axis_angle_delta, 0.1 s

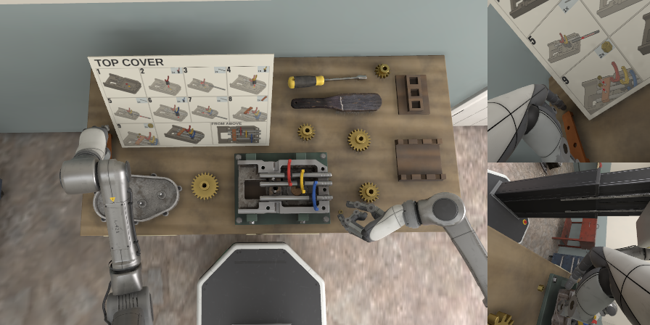R 365 -208 60, 47 63 -62, -81 59 -2, 11, tips 15 31 135, 16 70 136, 7 47 80, -11 43 71. L 549 443 23, -1 12 -99, -99 -12 -1, 73, tips 9 10 133, 17 -112 134, 7 -47 80, -10 -43 71. Base. Camera 318 53 1051, 18 1 -98, -1 -100 -1

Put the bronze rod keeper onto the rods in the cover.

right position: 0.0 0.0 0.0; gripper: 1.1; thumb: 0.0 0.1 0.0; index: 0.0 0.0 0.0; middle: 0.0 0.0 0.0; ring: 0.0 0.0 0.0
left position: 0.0 0.0 -0.7; rotation: 0.43 -0.90 0.03 0.2; gripper: 7.4; thumb: 0.0 0.0 0.0; index: 0.1 0.0 0.1; middle: 0.0 0.0 0.0; ring: 0.0 0.0 0.0
base: 0.0 0.0 0.0
